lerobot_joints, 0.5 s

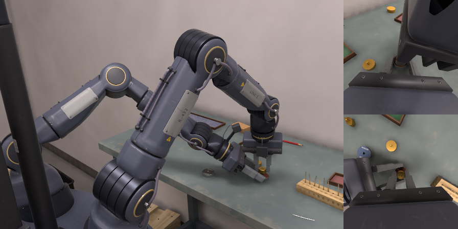R joints 0 32 -19 93 -2 41 142, 525 -326 41, 19 8 -98, 36 -93 0, 23. L joints -29 75 17 72 121 2 17, 524 -321 17, 33 -76 -56, -92 -40 0, 39. Torso joints 456. Camera -426 -731 628, 74 57 -36, 59 -80 -8
{"right_j1.pos": 0.4, "right_j2.pos": 32.0, "right_j3.pos": -19.4, "right_j4.pos": 92.7, "right_j5.pos": -2.3, "right_j6.pos": 41.5, "right_j7.pos": 142.4, "right_grip.pos": 21, "left_j1.pos": -29.1, "left_j2.pos": 74.9, "left_j3.pos": 16.9, "left_j4.pos": 72.2, "left_j5.pos": 121.3, "left_j6.pos": 1.7, "left_j7.pos": 17.1, "left_grip.pos": 35, "t1.pos": 455.5}

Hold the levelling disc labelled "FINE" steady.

{"right_j1.pos": 2.5, "right_j2.pos": 33.1, "right_j3.pos": -17.3, "right_j4.pos": 92.9, "right_j5.pos": -3.1, "right_j6.pos": 40.0, "right_j7.pos": 142.8, "right_grip.pos": 0, "left_j1.pos": -29.0, "left_j2.pos": 75.0, "left_j3.pos": 17.0, "left_j4.pos": 72.1, "left_j5.pos": 121.2, "left_j6.pos": 1.7, "left_j7.pos": 17.1, "left_grip.pos": 25, "t1.pos": 456.0}
